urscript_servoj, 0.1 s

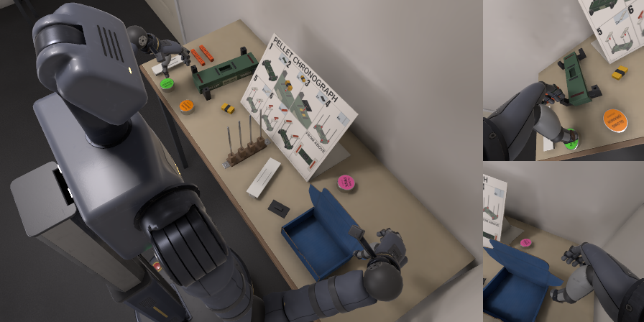R joints 4 16 29 112 46 -93 -5, 459 -350 204, 0 38 -92, 100 0 0, 66, tips 15 6 124, 21 87 126, 4 87 125, -12 88 122, -27 90 109. L joints -24 32 39 106 49 -67 -14, 360 538 139, 0 0 -100, -99 -14 0, 75, tips 15 -2 125, 21 -91 125, 4 -91 125, -12 -93 122, -27 -94 107. Torso joints 886. Base. Camera 57 -456 1146, 24 45 -86, 84 -54 -4
servoj([0.0705, 0.2878, 0.5142, 1.9612, 0.8006, -1.6167, -0.0925]) # right
rq_move(80) # right
set_thumb([0.015, 0.006, 0.124]) # right
set_index([0.021, 0.087, 0.126]) # right
set_middle([0.004, 0.087, 0.125]) # right
set_ring([-0.012, 0.088, 0.122]) # right
set_little([-0.027, 0.090, 0.109]) # right
servoj([-0.4105, 0.5670, 0.6850, 1.8536, 0.8637, -1.1673, -0.2501]) # left
rq_move(57) # left
set_thumb([0.015, -0.002, 0.125]) # left
set_index([0.021, -0.091, 0.125]) # left
set_middle([0.004, -0.091, 0.125]) # left
set_ring([-0.012, -0.093, 0.122]) # left
set_little([-0.027, -0.094, 0.107]) # left
set_torso([0.886])
set_base([0.000, 0.000, 0.0000])

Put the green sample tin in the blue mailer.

servoj([0.0623, 0.2797, 0.5286, 1.9211, 0.8228, -1.5878, -0.1237]) # right
rq_move(79) # right
set_index([0.021, 0.088, 0.126]) # right
servoj([-0.4437, 0.5731, 0.7388, 1.7241, 0.9458, -1.0969, -0.3793]) # left
rq_move(56) # left
set_thumb([0.015, -0.001, 0.125]) # left
set_ring([-0.012, -0.092, 0.122]) # left
set_little([-0.027, -0.094, 0.108]) # left
